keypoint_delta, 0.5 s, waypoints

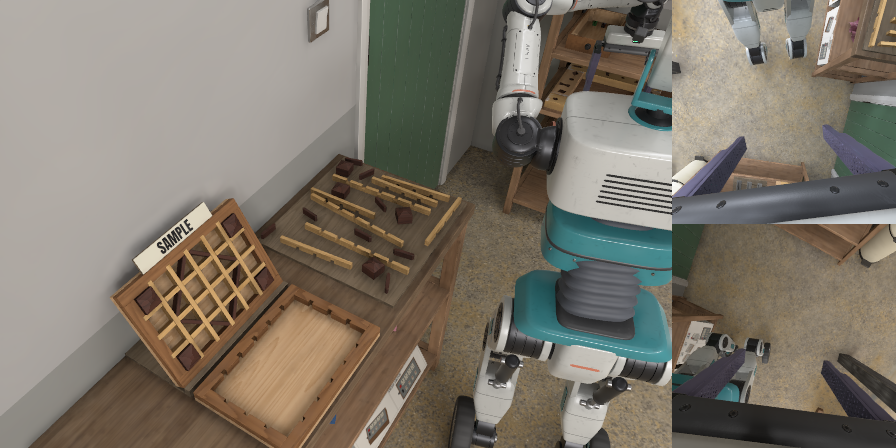R 983 753 1091, 0 100 0, 97 0 -26, 128. L 707 773 1314, 0 100 0, -97 0 26, 128. Base. Camera 1070, 0 68 73, 100 0 0

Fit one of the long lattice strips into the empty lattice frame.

R499500501500500500500500500 L499500501499500500499500500 B529503625
